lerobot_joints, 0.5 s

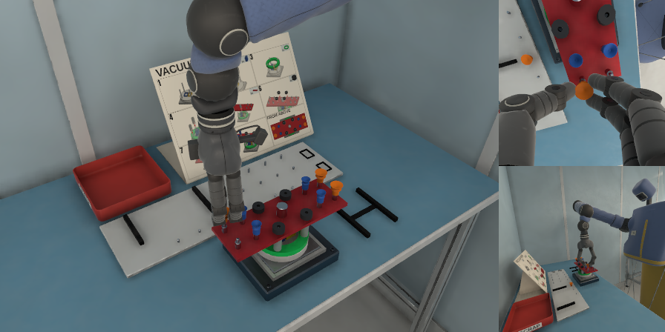R joints 116 17 -111 111 -68 21 16, 652 35 179, -6 1 -100, -97 21 6, 14, tips 0 -19 176, 15 17 178, -15 17 178. Torso joints 661. Base. Camera 101 261 755, 70 -35 -63, -45 -89 0
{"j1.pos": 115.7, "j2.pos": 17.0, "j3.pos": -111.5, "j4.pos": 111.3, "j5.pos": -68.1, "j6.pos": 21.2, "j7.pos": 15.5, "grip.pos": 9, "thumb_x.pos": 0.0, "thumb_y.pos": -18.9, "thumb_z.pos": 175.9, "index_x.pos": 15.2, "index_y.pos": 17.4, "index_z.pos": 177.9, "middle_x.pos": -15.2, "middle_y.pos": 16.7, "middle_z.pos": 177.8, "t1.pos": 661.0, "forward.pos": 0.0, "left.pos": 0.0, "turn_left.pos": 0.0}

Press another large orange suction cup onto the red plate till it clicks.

{"j1.pos": 115.5, "j2.pos": 15.8, "j3.pos": -112.1, "j4.pos": 111.6, "j5.pos": -68.8, "j6.pos": 19.4, "j7.pos": 16.6, "grip.pos": 0, "thumb_x.pos": 0.0, "thumb_y.pos": -10.4, "thumb_z.pos": 173.0, "index_x.pos": 15.2, "index_y.pos": 10.8, "index_z.pos": 175.6, "middle_x.pos": -15.2, "middle_y.pos": 9.9, "middle_z.pos": 175.5, "t1.pos": 661.0, "forward.pos": 0.1, "left.pos": 0.0, "turn_left.pos": 0.0}
